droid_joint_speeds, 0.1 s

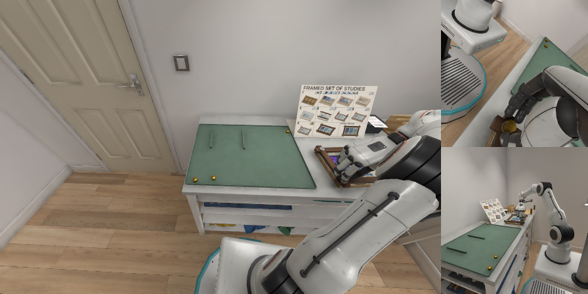R joints 45 33 73 -31 135 162, 451 -325 70, -1 0 -100, -21 98 0, 26, tips 21 43 177, 34 90 178, 9 90 178, -14 57 92, -31 57 82. Torso joints 340. Base. Camera 21 167 609, 70 10 -71, 15 -99 0

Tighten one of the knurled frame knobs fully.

[-0.32, 0.12, -0.19, -1.24, 0.66, -1.74, 0.80, 0.000, 0.000, 0.000, 0.000, 0.000, 0.000, 0.000, 0.000, 0.000, 0.000, 0.000, 0.000, 0.002, -0.002, 0.015, 0.000, 0.000, 0.000, 0.00]
